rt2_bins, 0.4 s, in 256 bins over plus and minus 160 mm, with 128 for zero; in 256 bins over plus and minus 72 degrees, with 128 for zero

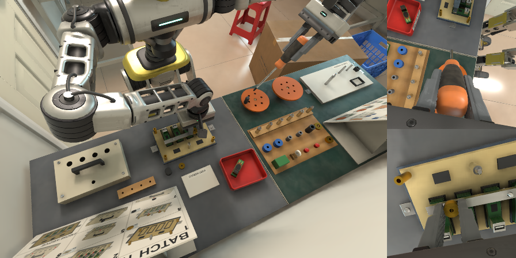R 336 -28 845, 0 0 -100, -9 -100 0, 19. L 350 271 1086, -4 -49 -87, -100 8 0, 29. Base. Camera 607 -212 1451, -40 26 -88, 48 88 5

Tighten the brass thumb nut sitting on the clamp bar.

0 128 128 128 128 128 38 254 128 128 128 128 128 128 252 128 128 128
